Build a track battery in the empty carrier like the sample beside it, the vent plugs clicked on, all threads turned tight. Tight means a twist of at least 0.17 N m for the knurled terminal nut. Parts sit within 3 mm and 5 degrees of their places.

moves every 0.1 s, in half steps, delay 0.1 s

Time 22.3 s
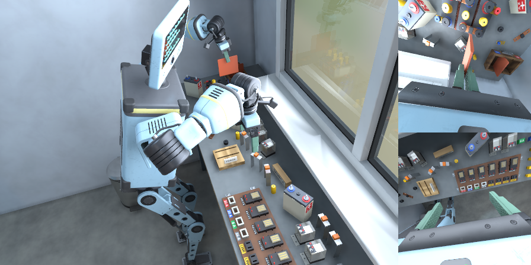C540 R513682446500600500522500402110e455637397 L508705637520598503479501598005e427672663

L516518629
L517522627
L518528625
L517534624e517504498
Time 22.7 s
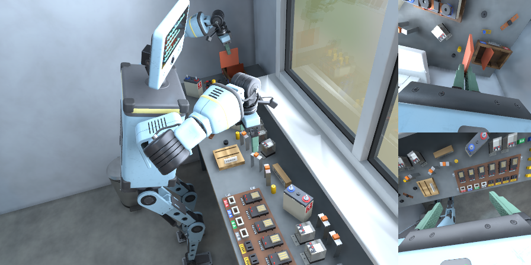C540 R513682446500600500522500402110e455637397 L511709665520598503479501598005e426676664

L517542620e526500494
L517554616e534510492
L517566608
L514582589
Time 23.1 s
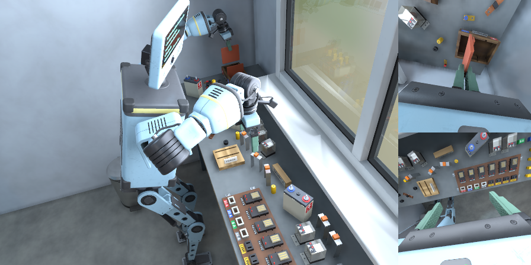C540 R513682446500600500522500402110e455637397 L514720691520598503479501598005e433678662

L514584568
L510570543
L509550521
L506524506
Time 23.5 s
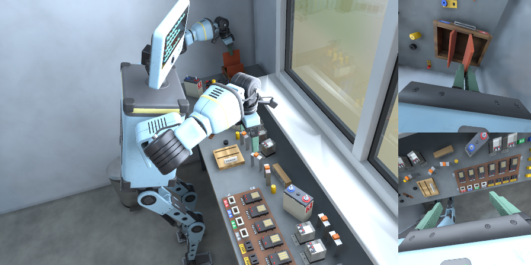C540 R513682447500600500522500402110e455637397 L516735704520598503479501598005e440683660

hold
hold
hold
hold
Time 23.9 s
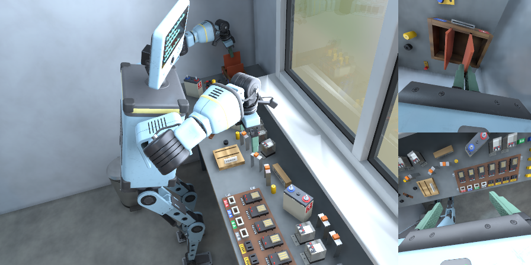C540 R513682446500600500522500402110e455637397 L516738705520598504478501598005e441684660

hold
L502502501
L502506501502500501500
L500514500
L500524500
L499538502
